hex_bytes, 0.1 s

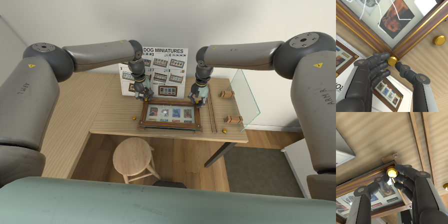R 172 591 486, 2 100 -2, 91 -3 -41, 12, tips 0 -15 144, 23 15 146, 0 15 147, -23 11 144. L -142 590 525, 2 100 2, -81 3 -58, 14, tips 0 16 144, 23 -14 145, 0 -16 146, -23 -10 145. Base. Head 4 54. Camera 646, 0 82 58, 100 0 0

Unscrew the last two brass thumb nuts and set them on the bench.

8028248007F482455AFF48008008008008008008008008008008008008038117FE7FE7EC568FFF800800800800800800800800800800800800800800800800800
